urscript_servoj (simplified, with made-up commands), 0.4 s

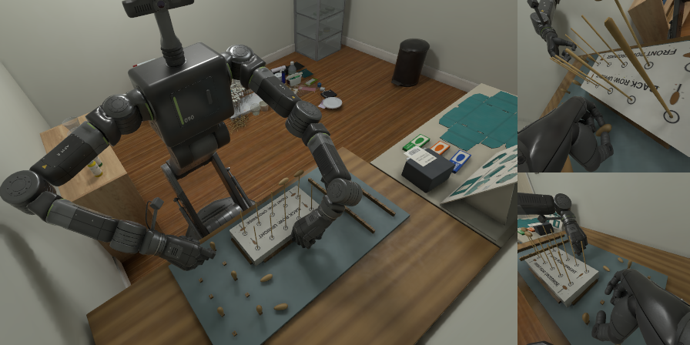R joints 69 74 -83 109 -72 34 -170, 429 -227 101, -19 54 -82, 94 34 0, 19, tips 16 23 106, 17 70 107, 6 44 74, -10 40 66, -21 39 59. L joints 72 8 -66 35 100 -81 -100, 581 39 32, 14 -6 -99, 44 90 0, 3, tips 18 -33 106, 19 -59 108, 6 -44 69, -10 -40 61, -21 -39 55. Torso joints 303. Base. Camera 929 -308 878, -59 35 -72, 60 80 -10
right: servoj([1.2024, 1.2957, -1.4557, 1.9041, -1.2494, 0.5876, -2.9742])
right: rq_move(205)
right: set_thumb([0.016, 0.023, 0.106])
right: set_index([0.017, 0.070, 0.107])
right: set_middle([0.006, 0.044, 0.074])
right: set_ring([-0.010, 0.040, 0.066])
right: set_little([-0.021, 0.039, 0.059])
left: servoj([1.2623, 0.1335, -1.1554, 0.6100, 1.7411, -1.4079, -1.7405])
left: rq_move(247)
left: set_thumb([0.018, -0.033, 0.106])
left: set_index([0.019, -0.059, 0.108])
left: set_middle([0.006, -0.044, 0.069])
left: set_ring([-0.010, -0.040, 0.061])
left: set_little([-0.021, -0.039, 0.055])
set_torso([0.303])
set_base([0.000, 0.000, 0.0000])

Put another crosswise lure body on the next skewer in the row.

right: servoj([1.2020, 1.2962, -1.4553, 1.9030, -1.2475, 0.5881, -2.9766])
right: rq_move(203)
right: set_index([0.016, 0.070, 0.107])
right: set_ring([-0.010, 0.040, 0.065])
left: servoj([1.2559, 0.3303, -1.1370, 1.0715, 1.6637, -1.2713, -1.2105])
left: rq_move(254)
left: set_thumb([0.018, -0.039, 0.104])
left: set_index([0.020, -0.052, 0.105])
left: set_middle([0.006, -0.044, 0.064])
left: set_ring([-0.010, -0.040, 0.058])
left: set_little([-0.021, -0.040, 0.052])
set_base([0.000, 0.000, -0.0001])
